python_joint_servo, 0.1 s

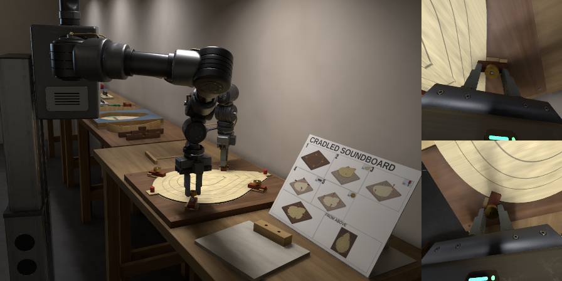R joints 91 22 -125 114 -57 -13 -106, 424 -185 76, 0 0 -100, 97 23 0, 27. L joints 79 8 -105 50 -70 1 109, 624 159 63, 1 0 -100, 42 91 0, 44. Torso joints 920. Base. Camera 165 -1447 593, 23 94 -26, 97 -23 4
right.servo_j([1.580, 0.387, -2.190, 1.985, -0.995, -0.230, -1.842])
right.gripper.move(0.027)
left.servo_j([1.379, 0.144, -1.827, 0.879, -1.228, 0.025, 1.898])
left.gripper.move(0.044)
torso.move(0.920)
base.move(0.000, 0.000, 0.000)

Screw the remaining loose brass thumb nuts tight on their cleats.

right.servo_j([1.564, 0.386, -2.196, 1.973, -0.986, -0.242, -1.854])
right.gripper.move(0.000)
left.servo_j([1.380, 0.145, -1.826, 0.883, -1.230, 0.024, 1.900])
torso.move(0.919)
